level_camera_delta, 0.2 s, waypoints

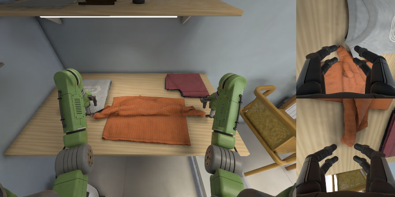R 355 574 452, 3 98 20, 1 -20 98, 42, tips 18 -29 147, 18 29 147, -18 29 147, -18 -29 147. L -327 552 451, -4 98 20, -1 -20 98, 41, tips 18 29 146, 18 -29 147, -18 -29 147, -18 29 147. Base. Head 0 46. Camera 637, 0 72 70, 100 0 0

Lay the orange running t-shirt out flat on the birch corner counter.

R510455500496505502499t500501500i500500500m500501500r500499500 L492456500496496498499t500500501i500499501m500500500r500500500 B500500500
